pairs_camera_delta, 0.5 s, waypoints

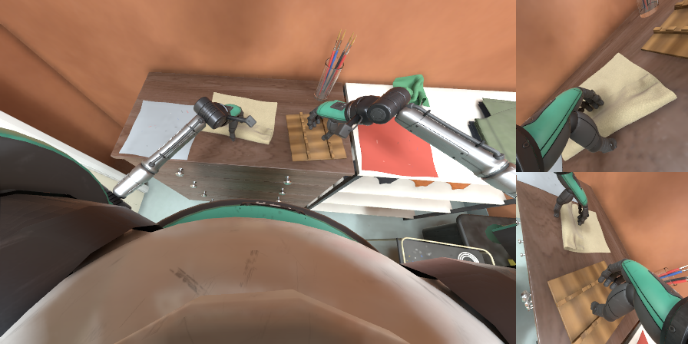R 201 -136 572, 0 38 93, -60 -74 30, 40, tips 15 19 124, 21 75 125, 4 74 125, -13 75 122, -27 77 109. L -82 -164 656, 1 39 92, -23 90 -38, 72, tips 15 -3 124, 21 -90 125, 4 -90 125, -13 -91 121, -28 -93 108. Base. Head 9 66. Camera 719, 0 -38 -92

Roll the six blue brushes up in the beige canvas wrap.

R: position x=+0 y=+0 z=+0 grip=+1 thumb thumb_x=+0 thumb_y=+0 thumb_z=+0 index index_x=+0 index_y=+0 index_z=+0 middle middle_x=+0 middle_y=+0 middle_z=+0 ring ring_x=+0 ring_y=+0 ring_z=+0 little little_x=+0 little_y=+0 little_z=+0 | L: position x=+1 y=+2 z=+6 rotation rx=-0.2 ry=+0.0 rz=+0.0 grip=+1 thumb thumb_x=+0 thumb_y=+1 thumb_z=+0 index index_x=+0 index_y=-1 index_z=+0 middle middle_x=+0 middle_y=+0 middle_z=+0 ring ring_x=+0 ring_y=+0 ring_z=+0 little little_x=+0 little_y=-1 little_z=+0 | head pan=-0.2 tilt=-0.1
